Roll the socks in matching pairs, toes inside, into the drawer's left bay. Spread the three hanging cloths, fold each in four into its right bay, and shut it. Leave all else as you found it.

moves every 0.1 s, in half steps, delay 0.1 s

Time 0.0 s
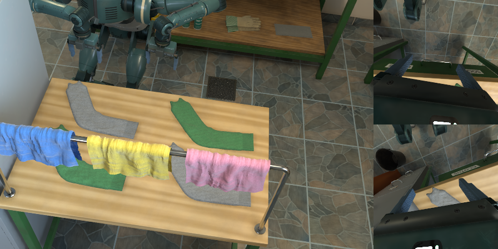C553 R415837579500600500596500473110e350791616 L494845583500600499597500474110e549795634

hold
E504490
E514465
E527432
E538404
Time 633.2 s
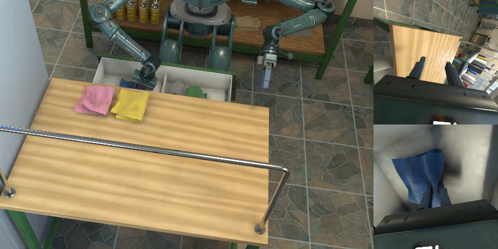C553 R466894584468595504594533489021e426809616 L598823535491565424492424436049e663792621

R510502499498500484500
R510502499500500486506
R512500499498500486500
R514500496498500486505e493492505
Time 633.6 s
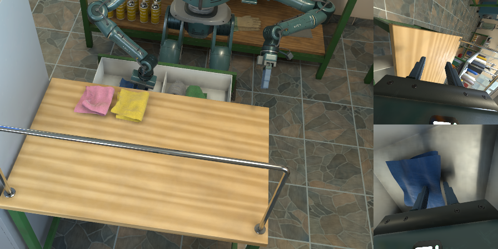C553 R468895584478598503597522488037e424808619 L598823535491565424492424436049e663792621

R514502498498500486500
R512502497499500488504
R514502500499500488500
R514500498499500490500
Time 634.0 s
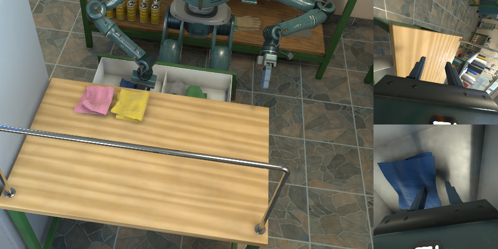C553 R471895583487599502598513488046e422807620 L598823535491565424492424436049e663792621

R516500498499500492500
R516502498499500492500
R516502498499500494500
R514502498499500494500
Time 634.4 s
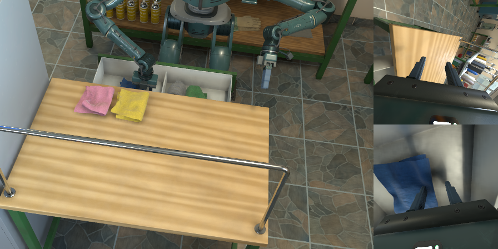C553 R474895583494600501599506488046e422808621 L598823535491565424492424436049e663792621

R512502499
R508502499500500498500
hold
hold
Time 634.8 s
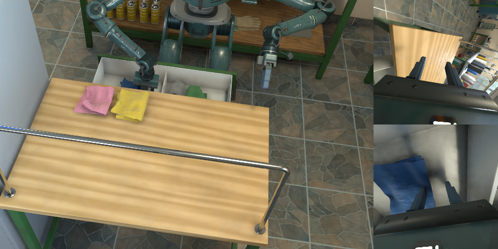C553 R476896583496600501599504488046e422809621 L598823535491565424492424436049e663792621

hold
R500492500500500498500
R498484500500500498497
R496476500500500496500
R492472501499500494500
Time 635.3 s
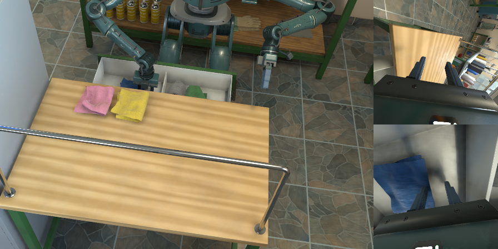C553 R476893583497600501599503488043e422808621 L598823535491565424492424436049e663792621

R484478502
R476488503498500498500
R466494502
R458498503500500498497
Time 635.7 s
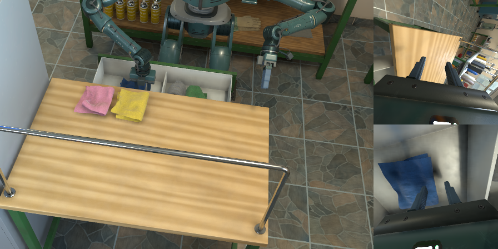C553 R472890583500600500599500488043e418805625 L598823535491565424492424436049e663792621

R462500502
R470506503
R478518503
R484528502
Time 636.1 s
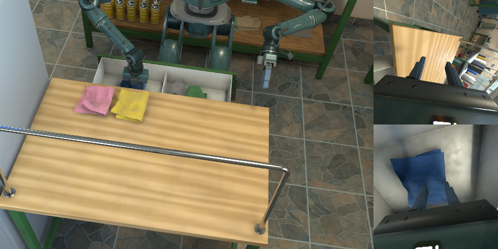C553 R465890584501600500599499488040e414804629 L598823535491565424492424436049e663792621

R490528501
R496520500
R498510500
hold
